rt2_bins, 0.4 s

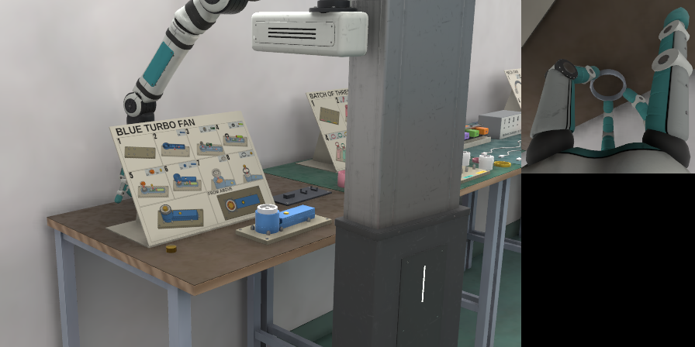R 649 239 34, 0 0 -100, 99 11 0, 52, tips 0 -34 146, 102 -33 139, 20 27 146, -19 27 147, -101 -33 139. Base. Camera -951 1024 518, 78 -58 -24, -60 -80 1

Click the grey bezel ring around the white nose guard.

0 112 130 197 128 128 128 195 128 128 128 128 128 128 128 128 128 128 128 128 128 128 128 128 128 128
